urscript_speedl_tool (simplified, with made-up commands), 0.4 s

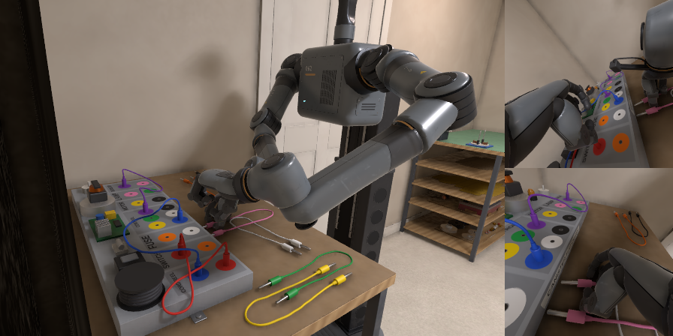R -99 410 788, -34 90 -27, -42 11 90, 9, tips 18 29 107, 26 64 108, 6 44 75, -13 40 67. L -89 270 601, -41 87 28, 70 50 -50, 9, tips 17 -28 107, 26 -64 109, 6 -44 75, -13 -40 67. Base. Camera 408, 1 28 96, 100 -4 0

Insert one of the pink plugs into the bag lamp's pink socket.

right: speedl(in_tool([0.000, 0.000, 0.000, 0.00, 0.00, 0.00]), a=5)
right: rq_move(255)
right: set_thumb([0.001, 0.029, -0.011])
right: set_index([-0.003, -0.026, -0.013])
right: set_middle([0.000, 0.000, -0.007])
right: set_ring([0.000, 0.000, -0.011])
left: speedl(in_tool([0.000, 0.000, 0.000, 0.00, 0.00, 0.00]), a=5)
left: rq_move(229)
left: set_thumb([0.000, 0.000, 0.000])
left: set_index([0.000, 0.000, 0.000])
left: set_middle([0.000, 0.000, 0.000])
left: set_ring([0.000, 0.000, 0.000])
set_base([0.000, 0.000, 0.000])
